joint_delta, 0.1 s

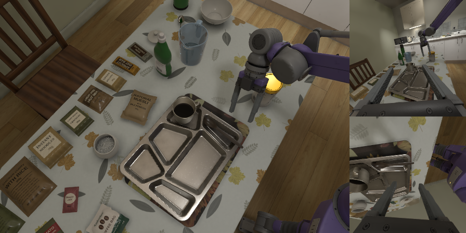R joints 35 25 124 30 108 -96, 374 -335 170, -6 56 -83, -88 35 31, 61. L joints 21 30 135 87 101 77, 471 123 285, 18 -98 -7, -98 -17 -11, 80. Torso joints 311. Camera 468 64 904, 13 -39 -91, -94 -34 1

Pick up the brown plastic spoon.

R464515497445490337490
